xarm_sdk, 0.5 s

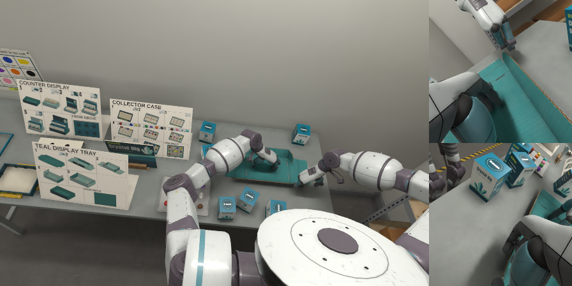R 563 -343 62, 4 -34 -94, -7 94 -34, 32, tips 24 22 137, 24 94 138, 8 54 93. L 674 -120 23, 1 -1 -100, 0 100 -1, 87, tips 21 -4 153, 30 -112 154, 5 -112 154. Base. Camera -90 224 1269, 58 -4 -81, 6 -99 9
right.set_servo_cartesian([562.8, -342.9, 62.5, -160.3, 0.6, -175.3])
right.set_gripper_position(228)
right.move_thumb(23.5, 22.0, 136.8)
right.move_index(23.7, 94.3, 138.3)
right.move_middle(8.4, 54.2, 93.2)
left.set_servo_cartesian([674.5, -120.1, 22.5, -179.5, 0.5, -180.0])
left.set_gripper_position(620)
left.move_thumb(20.9, -4.5, 153.2)
left.move_index(29.9, -111.5, 154.0)
left.move_middle(5.3, -111.7, 154.4)
base.move(0.0, 0.0, 0.0)

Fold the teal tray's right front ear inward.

right.set_servo_cartesian([621.7, -353.9, 49.0, -160.3, -0.1, -175.3])
right.set_gripper_position(229)
right.move_thumb(23.5, 21.9, 136.8)
right.move_index(22.9, 94.8, 138.2)
right.move_middle(8.3, 53.9, 93.3)
left.set_servo_cartesian([672.6, -118.7, 2.8, -180.0, -0.3, -180.0])
left.set_gripper_position(657)
left.move_thumb(21.7, -3.5, 153.6)
left.move_index(29.9, -111.6, 154.0)
left.move_middle(5.5, -119.5, 155.5)
base.move(-0.1, 0.0, 0.0)
